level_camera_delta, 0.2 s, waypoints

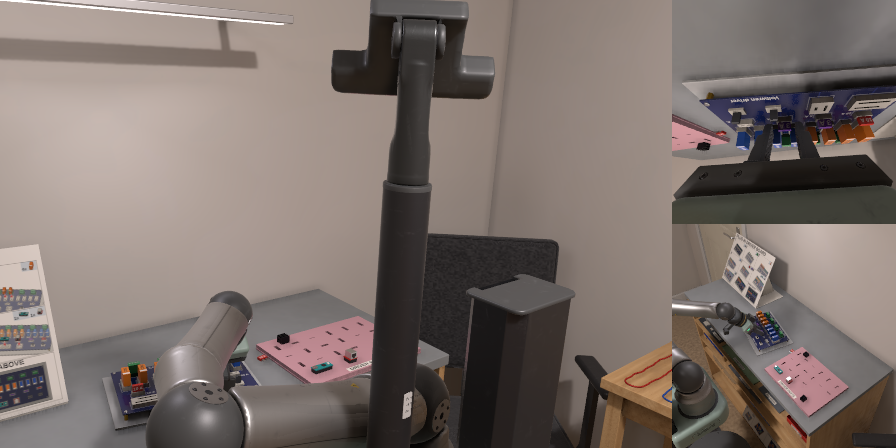R -221 574 1066, -29 77 57, -89 0 -46, 31. Base. Camera 625, 1 25 97, 100 -4 0

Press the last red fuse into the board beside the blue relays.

R506475510493487496500 B500500500
